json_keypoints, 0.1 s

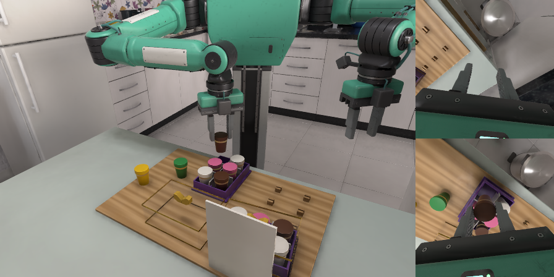R 548 -55 124, 1 0 -100, -40 92 -1, 38. L 585 281 170, 1 0 -100, -34 94 0, 45. Base. Camera 1206 45 469, -86 -18 -47, -18 98 -4
{"right": {"points": [547.6, -54.7, 243.6, 560.0, -81.7, 123.8, 536.9, -28.5, 123.4]}, "left": {"points": [584.1, 280.3, 290.0, 573.9, 311.3, 170.1, 595.7, 250.3, 169.9]}, "base": [0.0, 0.0, 0.000]}

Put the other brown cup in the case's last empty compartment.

{"right": {"points": [546.3, -49.5, 241.6, 558.4, -74.8, 121.6, 536.2, -23.7, 121.5]}, "left": {"points": [583.9, 280.0, 290.2, 573.8, 311.0, 170.2, 595.6, 250.0, 170.1]}, "base": [0.0, 0.0, 0.001]}
